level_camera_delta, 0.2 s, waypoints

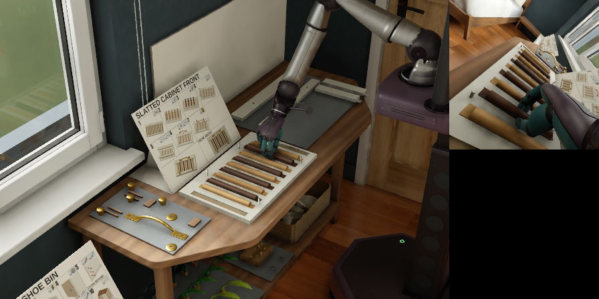R 153 1349 2015, -4 100 0, -57 -3 -82, 16, tips 14 28 125, 23 58 125, 6 58 125, -10 43 56, -22 42 50. Base. Camera 1382, -1 55 83, 100 1 0

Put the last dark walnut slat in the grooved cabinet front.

R500502500500500500485t500509498i500496498m500496498r500500500l501499501 B500500500
